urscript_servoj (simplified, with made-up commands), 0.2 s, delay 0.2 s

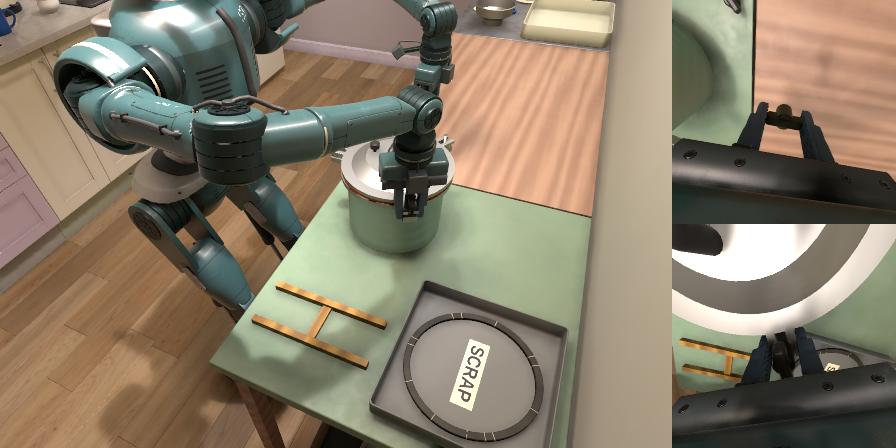R joints 99 15 -106 81 -80 78 123, 503 -40 920, 1 0 -100, 87 50 0, 29. L joints 97 67 -103 108 91 -84 36, 425 328 921, -1 1 -100, 9 100 1, 38. Torso joints 374. Base. Camera 671 -633 1486, -34 63 -70, 90 44 -5
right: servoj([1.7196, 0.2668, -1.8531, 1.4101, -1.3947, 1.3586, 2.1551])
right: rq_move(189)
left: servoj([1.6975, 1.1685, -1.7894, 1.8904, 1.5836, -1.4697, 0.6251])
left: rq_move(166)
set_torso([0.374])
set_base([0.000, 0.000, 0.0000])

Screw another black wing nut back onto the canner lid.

right: servoj([1.7163, 0.2653, -1.8548, 1.4076, -1.3960, 1.3571, 2.1537])
right: rq_move(255)
left: servoj([1.7943, 1.0059, -1.7157, 1.7991, 1.7009, -1.5968, 1.1083])
left: rq_move(189)
set_torso([0.376])
set_base([0.000, 0.000, -0.0001])
